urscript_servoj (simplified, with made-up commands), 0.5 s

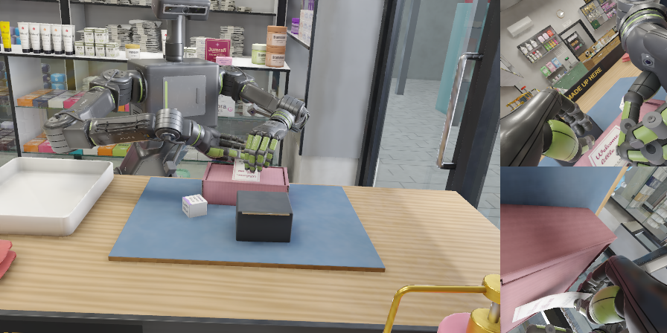R joints 72 46 -66 95 124 -55 -162, 533 -52 971, 62 77 -16, -72 46 -52, 0, tips 15 42 124, 21 51 125, 4 56 124, -12 49 121, -28 51 110. L joints 74 17 -59 74 85 -45 -18, 610 -79 976, 22 -45 -87, -40 77 -50, 6, tips 15 -36 124, 21 -57 125, 4 -58 125, -13 -58 121, -27 -60 109. Torso joints 322. Base. Camera 1417 -691 1357, -75 56 -35, 58 81 6
right: servoj([1.2560, 0.8018, -1.1469, 1.6639, 2.1607, -0.9586, -2.8239])
right: rq_move(255)
right: set_thumb([0.015, 0.042, 0.124])
right: set_index([0.021, 0.051, 0.125])
right: set_middle([0.004, 0.056, 0.124])
right: set_ring([-0.012, 0.049, 0.121])
right: set_little([-0.028, 0.051, 0.110])
left: servoj([1.2856, 0.2943, -1.0291, 1.2952, 1.4896, -0.7795, -0.3224])
left: rq_move(239)
left: set_thumb([0.015, -0.036, 0.124])
left: set_index([0.021, -0.057, 0.125])
left: set_middle([0.004, -0.058, 0.125])
left: set_ring([-0.013, -0.058, 0.121])
left: set_little([-0.027, -0.060, 0.109])
set_torso([0.322])
set_base([0.000, 0.000, 0.0000])

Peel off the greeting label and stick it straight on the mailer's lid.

right: servoj([1.2539, 0.8002, -1.1472, 1.6612, 2.1608, -0.9591, -2.8262])
right: set_thumb([0.017, 0.049, 0.122])
right: set_index([0.020, 0.045, 0.123])
right: set_middle([0.004, 0.054, 0.123])
left: servoj([1.2239, 0.2945, -1.0353, 1.2922, 1.4807, -0.7391, -0.3648])
left: set_middle([0.004, -0.057, 0.125])
left: set_little([-0.028, -0.060, 0.109])
set_base([0.000, 0.000, -0.0002])
